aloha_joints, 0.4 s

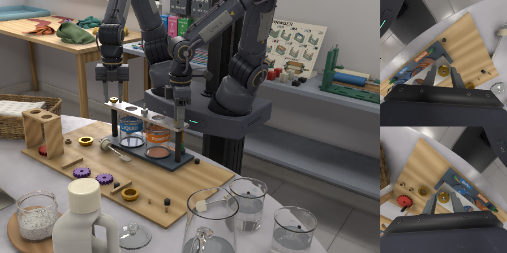R joints -25 21 -11 117 -21 49 -14, 380 -147 898, 0 0 -100, -69 73 0, 36. L joints -12 22 6 116 -28 52 -5, 381 143 898, 0 1 -100, 66 75 0, 36. Torso joints 462. Base. Camera 1292 822 1385, -75 -52 -41, -59 81 5
[-0.203, 0.378, 0.098, 2.033, -0.489, 0.901, -0.091, 0.33, -0.432, 0.373, -0.192, 2.037, -0.359, 0.862, -0.252, 0.33, 0.462, 0.000, 0.000, 0.000]

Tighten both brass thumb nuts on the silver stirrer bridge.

[-0.353, 0.377, -0.083, 2.033, -0.406, 0.874, 0.770, 0.33, -0.267, 0.367, 0.002, 2.039, -0.443, 0.883, -1.115, 0.33, 0.462, 0.000, 0.000, 0.000]
